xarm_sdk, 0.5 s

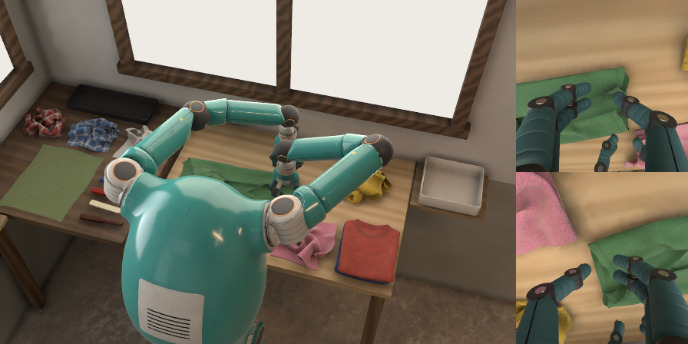R 390 -146 824, 5 0 -100, 14 99 1, 28, tips 0 -23 146, 12 22 147, -12 22 147. L 507 -115 836, -4 0 -100, -17 -98 0, 28, tips 0 23 146, 12 -22 147, -12 -22 147. Base. Camera -854 -470 2407, 63 21 -75, 30 -95 -2
right.set_servo_cartesian([390.5, -145.9, 823.9, 179.5, 3.1, 172.2])
right.set_gripper_position(190)
right.move_thumb(0.0, -23.1, 145.6)
right.move_index(11.5, 22.1, 146.6)
right.move_middle(-11.5, 22.2, 146.5)
left.set_servo_cartesian([507.1, -114.5, 836.0, 179.8, 2.2, -10.0])
left.set_gripper_position(186)
left.move_thumb(0.0, 22.7, 145.6)
left.move_index(11.5, -22.2, 146.9)
left.move_middle(-11.5, -21.7, 146.8)
base.move(0.0, 0.0, 0.0)

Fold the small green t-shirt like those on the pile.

right.set_servo_cartesian([390.6, -146.0, 823.9, 179.5, 3.1, 172.1])
right.set_gripper_position(189)
right.move_index(11.5, 22.0, 146.6)
right.move_middle(-11.5, 22.1, 146.6)
left.set_servo_cartesian([508.3, -140.3, 825.6, 180.0, 1.8, -0.3])
left.set_gripper_position(188)
left.move_thumb(0.0, 22.2, 145.6)
left.move_index(11.5, -22.3, 146.9)
left.move_middle(-11.5, -22.1, 146.8)
base.move(-0.2, 0.0, 0.0)
